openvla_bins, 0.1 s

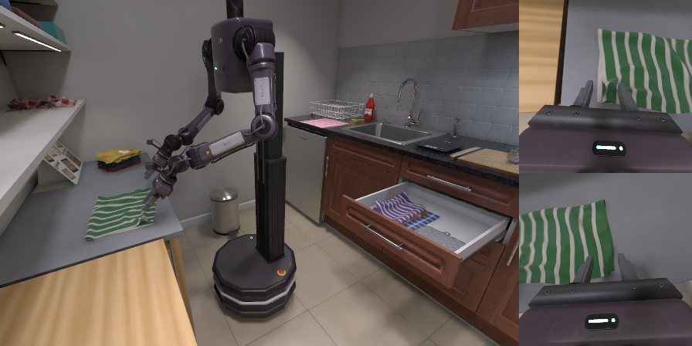R -567 10 1254, -63 78 2, -37 -32 87, 45. L -447 125 977, -64 76 6, -38 -39 84, 45. Base. Camera 1356, -2 -92 -39

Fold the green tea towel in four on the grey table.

129 126 130 129 131 129 105 129 125 133 128 131 130 105 128 128 128
